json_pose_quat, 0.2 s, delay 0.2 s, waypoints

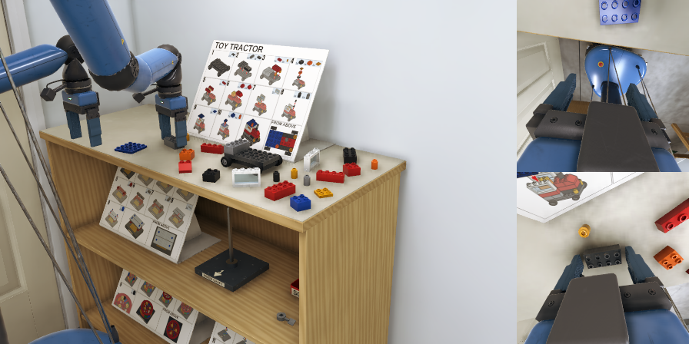R 485 117 23, 0 0 -100, -6 -100 0, 79. L 254 170 66, 0 0 -100, 9 -100 0, 94. Base. Camera -235 -1111 458, 60 71 -36, 76 -65 -3
{"right": {"position": [0.485, 0.117, 0.023], "rotation": [0.001, -1.000, 0.028, 0.000], "gripper": 0.079}, "left": {"position": [0.254, 0.170, 0.066], "rotation": [0.000, 0.999, 0.044, 0.000], "gripper": 0.094}, "base": [0.000, 0.000, 0.000]}

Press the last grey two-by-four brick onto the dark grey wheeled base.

{"right": {"position": [0.485, 0.117, 0.019], "rotation": [-0.002, -1.000, 0.028, -0.001], "gripper": 0.052}, "left": {"rotation": [-0.001, 0.999, 0.044, -0.002]}}
